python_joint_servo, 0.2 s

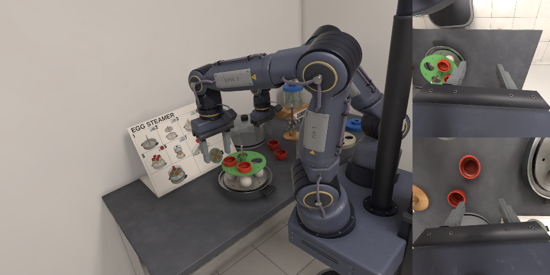R joints -52 49 -50 92 19 58 0, 482 -81 106, 0 0 -100, -3 100 0, 68. L joints 38 -14 27 107 -13 81 -19, 302 320 271, 0 0 -100, 15 99 0, 61. Torso joints 516. Camera -281 753 688, 74 -51 -44, -62 -77 -15
right.servo_j([-0.905, 0.851, -0.873, 1.604, 0.327, 1.017, -0.007])
right.gripper.move(0.068)
left.servo_j([0.671, -0.243, 0.479, 1.873, -0.234, 1.413, -0.324])
left.gripper.move(0.061)
torso.move(0.516)

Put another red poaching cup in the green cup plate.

right.servo_j([-0.816, 0.837, -0.882, 1.635, 0.324, 0.960, -0.091])
